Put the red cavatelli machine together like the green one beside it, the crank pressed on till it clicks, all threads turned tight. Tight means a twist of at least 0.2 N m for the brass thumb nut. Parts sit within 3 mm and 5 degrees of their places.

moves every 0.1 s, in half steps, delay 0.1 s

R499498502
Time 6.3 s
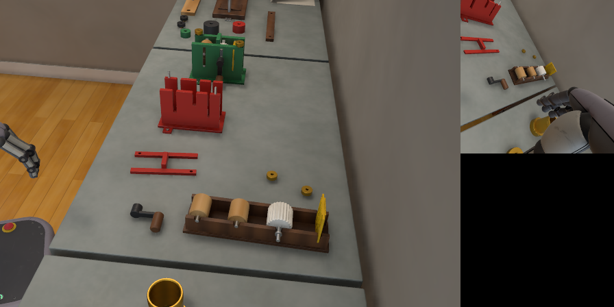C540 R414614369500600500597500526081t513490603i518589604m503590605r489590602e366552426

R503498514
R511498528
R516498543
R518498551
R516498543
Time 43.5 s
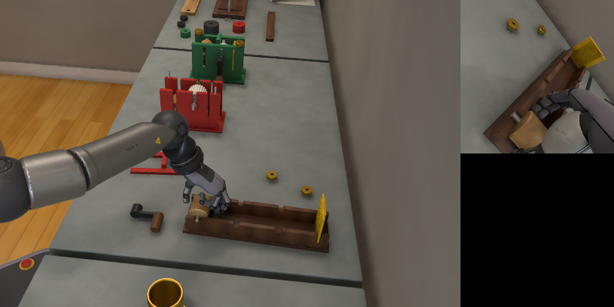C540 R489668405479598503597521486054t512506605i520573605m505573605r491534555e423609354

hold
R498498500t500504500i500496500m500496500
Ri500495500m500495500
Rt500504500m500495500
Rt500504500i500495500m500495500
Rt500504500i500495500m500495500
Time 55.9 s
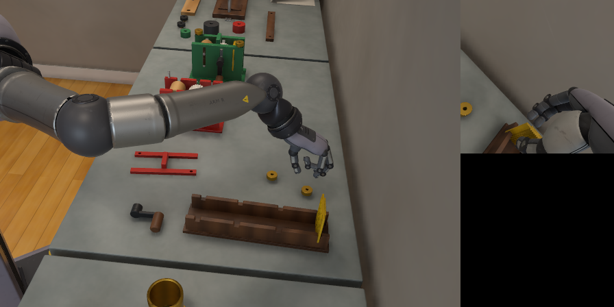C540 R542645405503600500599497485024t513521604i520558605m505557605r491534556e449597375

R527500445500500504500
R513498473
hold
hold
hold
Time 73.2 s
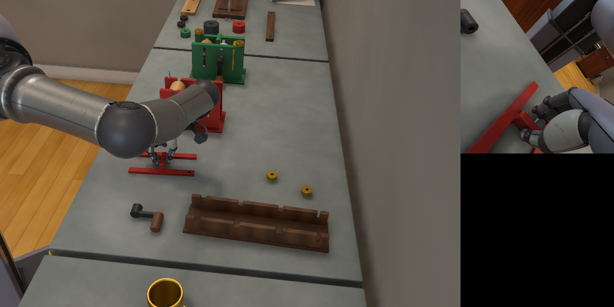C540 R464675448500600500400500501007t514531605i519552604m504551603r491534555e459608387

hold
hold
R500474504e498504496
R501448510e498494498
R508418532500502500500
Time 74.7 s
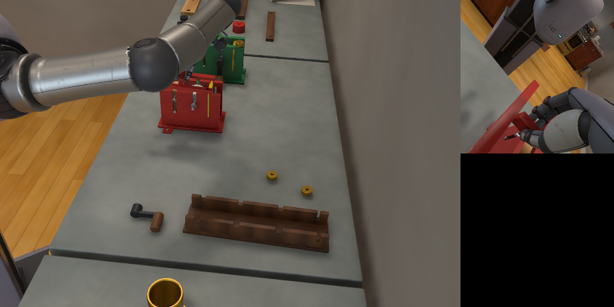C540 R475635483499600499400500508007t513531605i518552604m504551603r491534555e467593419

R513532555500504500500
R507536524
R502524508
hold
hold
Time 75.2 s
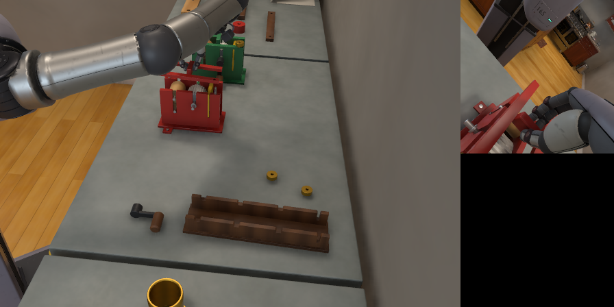C540 R478638495499600499400499510007t513531605i518552604m504551603r491534555e466595432

hold
hold
R498498500500500496500
R498500498501498490500
R498502498501498488500
R498506498501498490500
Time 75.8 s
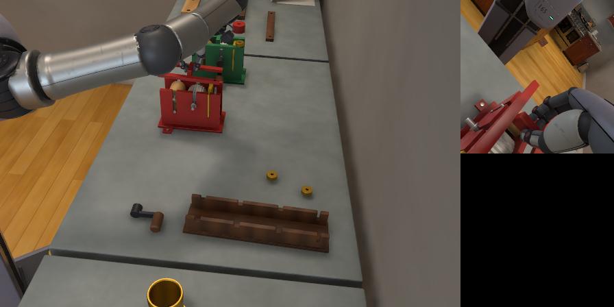C540 R478638495501600500400501510007t513531605i518552604m504551603r491534555e466595432

R498510500
R498512500
R498514500
R496512502
R496512502
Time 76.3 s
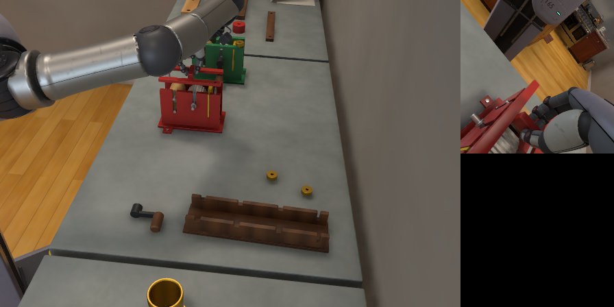C540 R479641494505600500401505509007t513531605i518552604m504551603r491534555e467595430

R496512502
R498512500
R498512500
R498514500
R496514500
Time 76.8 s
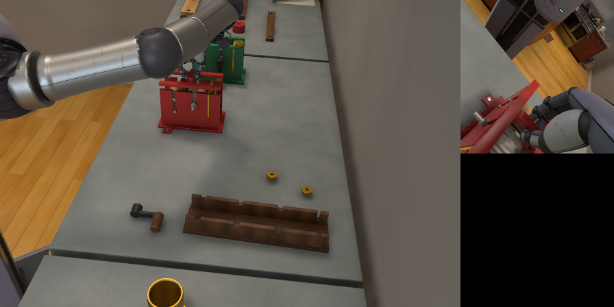C540 R479644495505600500401505509007t513531605i518552604m504551603r491534555e467596430

R496514500
R496512502
R498510502
hold
hold
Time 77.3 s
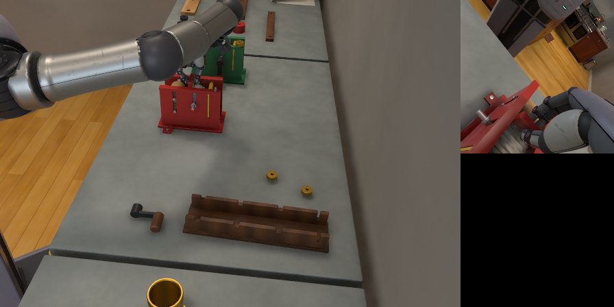C540 R479647495505600500401505509007t513531605i518552604m504551603r491534555e467597430

hold
Rt500506498i500497499m500497499
Rt501500500i500500501m500500501
R498498500t500498500i500502500m500502500
R498494500t500497500i500503500m500503500
R498476500t500497500i500504500m500504500
R496456498t500491500i500507501m500506501
R491442480i501505501
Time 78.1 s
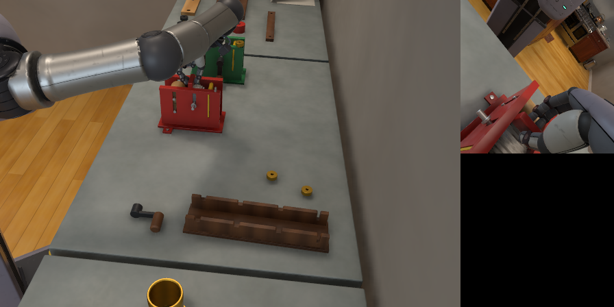C540 R479646494505600500401505509014t513528605i518555604m504554603r491534555e467597430

R484438457i501502500m501502501e499478450
R481450437m501500501
R480468431m501500501
R485484447
R489492471
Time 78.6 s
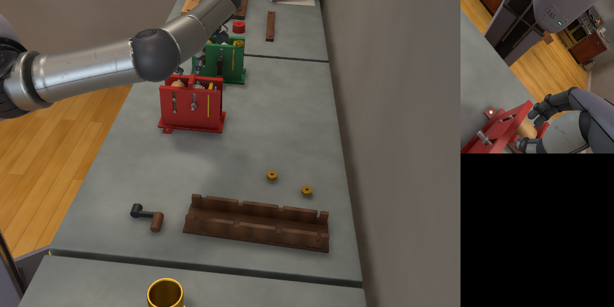C540 R476636486505600500401505509025t513520605i519558605m505558605r491534555e467593421

hold
hold
hold
Ri501501501
Rt499496500i500505501m500497499
Rt499487501i498515502m499486489
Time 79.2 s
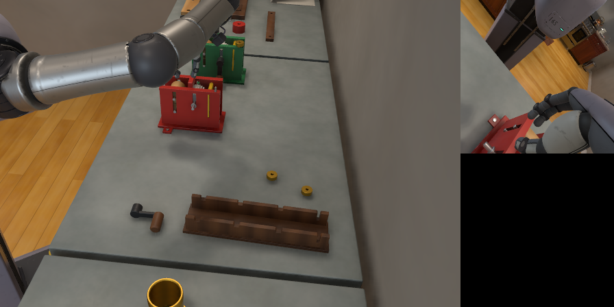C540 R475635482505600500401505509026t513520605i519559605m505559605r491534555e466592417

Rt499477500i495524500m499478473
Rt500474499i494525498m500483467
Rt501480498i495517497m501492473
Rm501498482
hold
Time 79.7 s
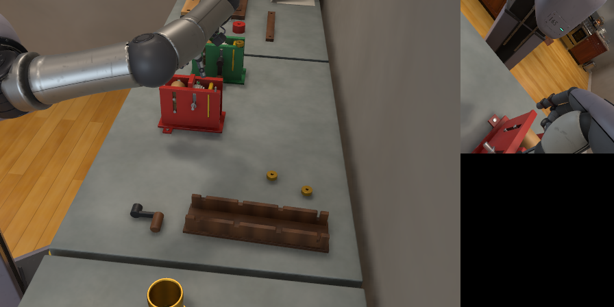C540 R475635482505600500401505509055t512494604i514587605m505537572r491534555e466592417

hold
R491508480504500498500t500503501i500496501m500500498
R486518455508500498500t500512501i500488501
R478532423516500497500t500516501i500488501
R471542396522500497500i500491499
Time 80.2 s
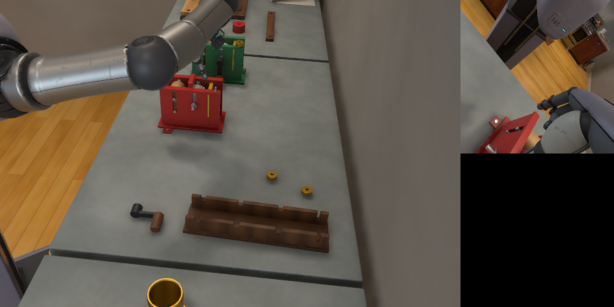C540 R475636480506600502401506509054t513493604i513583606m505536563r491534555e466593413

R466548378526498497500t500510499i500492499
R463552366526498497500t500511500i500490500
R459552362528498497500t500506500i500494500
R459552360528498497500t500505500i500495500
R459552360528498497500i499496500
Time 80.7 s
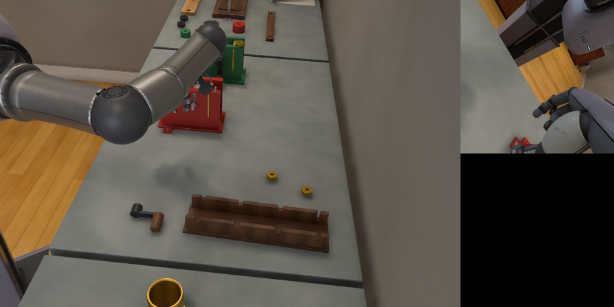C540 R469646456508598519401506509027t513512605i513567605m505536562r491534555e456601383

R459550358528498497500t500503500
R459548358528498497500t500503500i500495500
R459546358528498495500t499501500i500499500
R459544362526498497500e353548438
R463542368524498497500e366536457
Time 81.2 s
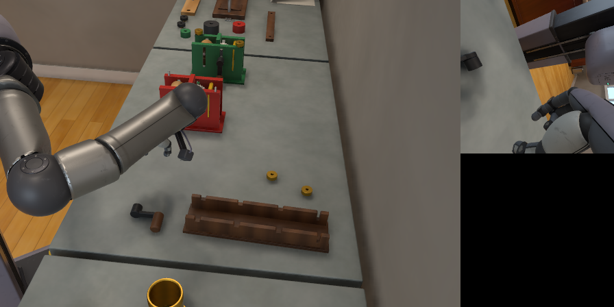C540 R462656428510592539401507509021t513516604i513562605m505536562r491534555e430615359

R468534388520498497500
R476524415516498499500
R485514449
hold
R498502492500500500500
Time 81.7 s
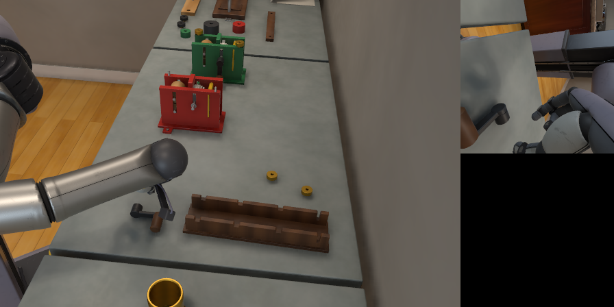C540 R456662407511585552401507509022t512515604i513563605m505536562r491534555e409620353

hold
hold
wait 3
R502500504
hold
hold
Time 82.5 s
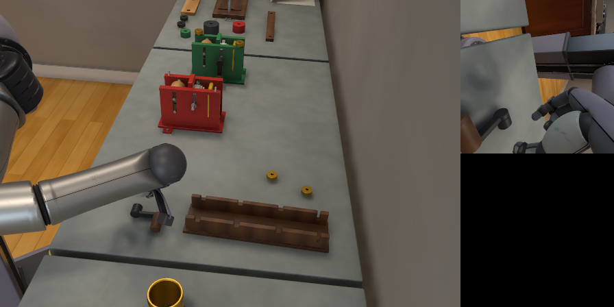C540 R455663405511585552401507509022t512515604i513563605m505536562r491534555e408621353

hold
R494518506
R487536509
R485550511
R489552509
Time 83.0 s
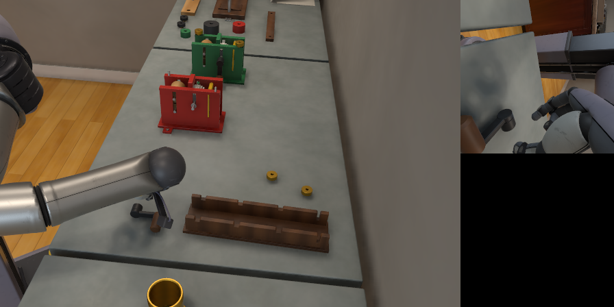C540 R455666406510585552401507509022t512515604i513563605m505536562r491534555e408621353

R496548508
R498542508500500498500
R500528506
hold
hold
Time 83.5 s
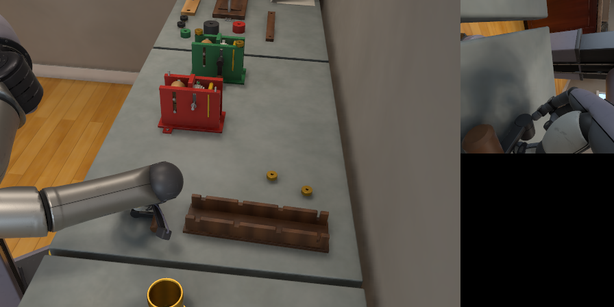C540 R454675408511584552401507509022t512515604i513563605m505536562r491534555e408621353

hold
hold
Rt500504500i500495500
Rt500505500
Ri500494500
Rt500504500i500494500
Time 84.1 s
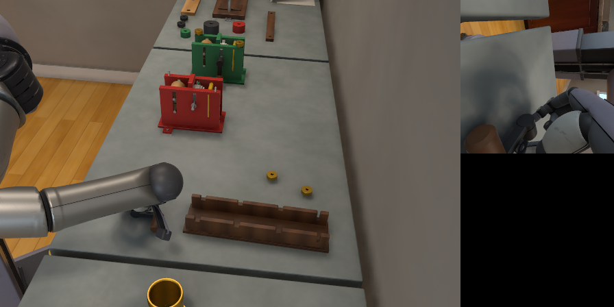C540 R454675408511584552401507509017t512518604i513559606m505536562r491534555e408621353

Rt500504500i500494500
Rt500504500i500494500
Rt500504500i500494500
Rt501504499i501494498
Rt502515495i503485494m500500498r500500498
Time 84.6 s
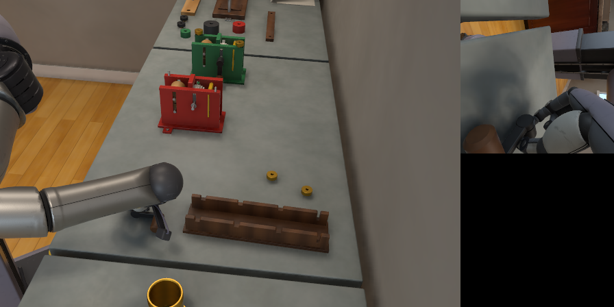C540 R454675408511584552401507509010t512522605i513553606m505536562r491534555e408621353

Rt503525491i505476489m500500497
R500496502t503528489i505475488r500500497
R500476506t503528489i505474488m500500497
R503452514m500500497r500500498
R516438545500500502500r500500498
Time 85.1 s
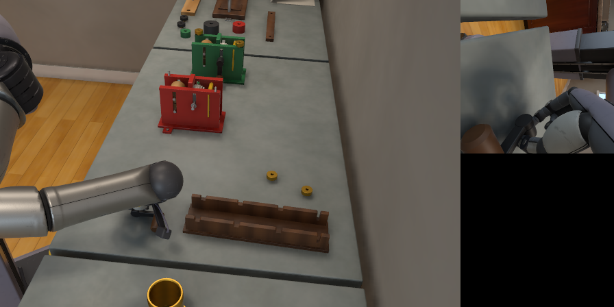C540 R454673408511584552401507509008t513523604i513551605m505537559r491534552e408621353

R530436578i505474487m500500497r500500498
R542442610500500504500
R549450631500500504500m500500497r500500498
R553456643502502504500
R554460649502502504500
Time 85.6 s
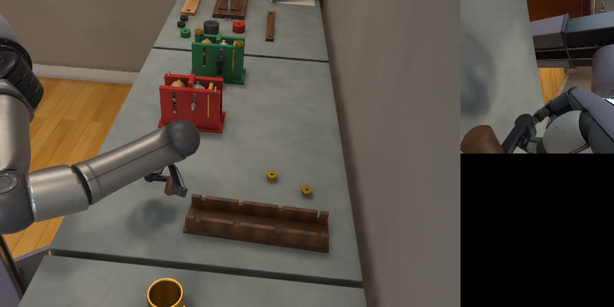C540 R461662426509585552401505509008t513523604i513551605m505537555r492534550e422618356

R554462651502502504500m500501498r500501498
R554462651500502504500
R554464649500502504500
R553468645502502504500
R551480637502500504500r500501499
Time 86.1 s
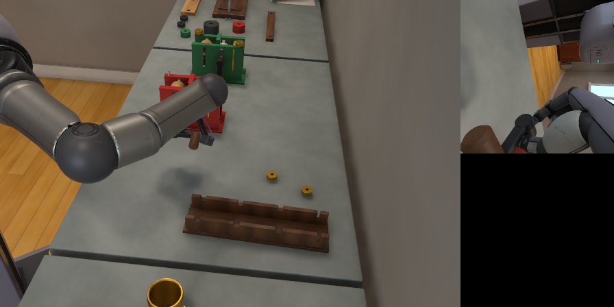C540 R472654456507585552400502510008t513523604i514551605m505538553r491535547e448607372

R544494622
R531520590
R517538553502502500500
R507536522
hold
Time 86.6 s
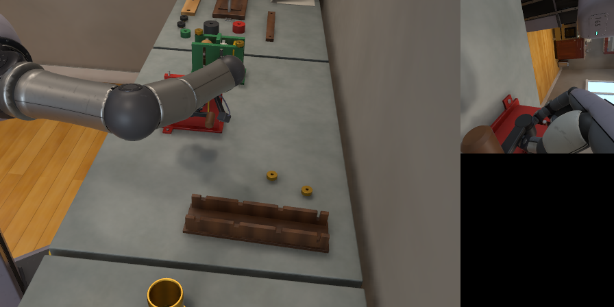C540 R479657475505585552400500510008t513523604i514551605m505538553r491536547e461602392

hold
R498502502
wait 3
R498498500
R496498500
hold
hold
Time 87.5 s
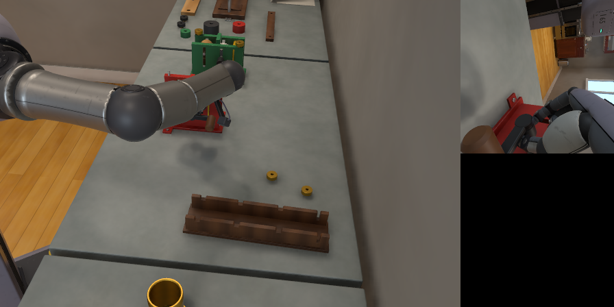C540 R479658475505585553401500510008t513523604i514551605m505538553r491536547e462603393

hold
R498498502
R496498504502500500500
R496498508
R497498510
R499498514502500500500
R499500516
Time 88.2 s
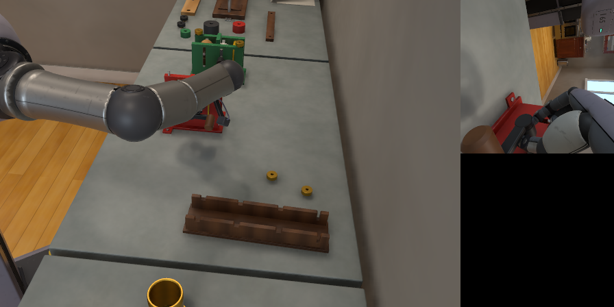C540 R479658476505584554401500510008t513523604i514551605m505538553r491536547e462603393

R499500518
R499498518
R501498518
R499498518
R501498520
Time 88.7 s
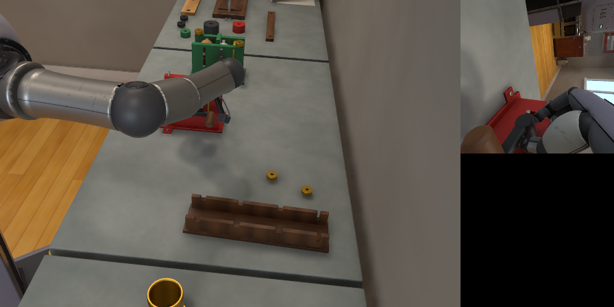C540 R479658480505584554401499510008t513523604i514551605m505538553r491536547e463603395

R501498518
R499498514
hold
hold
hold
R498498502
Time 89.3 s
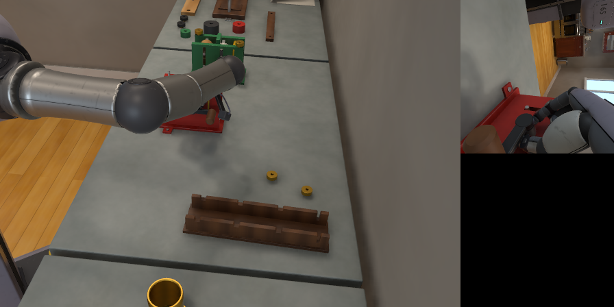C540 R479658482505584554401499510008t513523604i514551605m505538553r491536547e464603398

R498498500
R498498496
R498498494
R496498492
R496498492
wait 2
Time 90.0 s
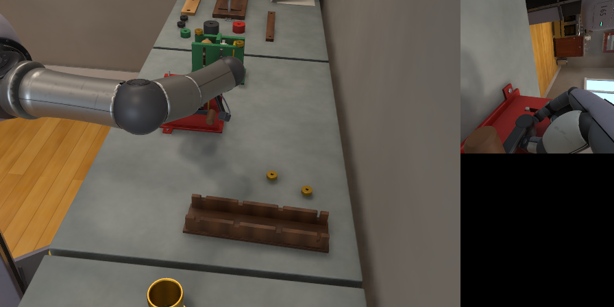C540 R479658481505584554401499510008t513523604i514551605m505538553r491536547e464603397

hold
R498498500t502515496i502486495
R498498504t501500500i500499500e502508502
Rt500498500i500501500
R498496502t500498500i500503500
R497484490t500497500i500503500
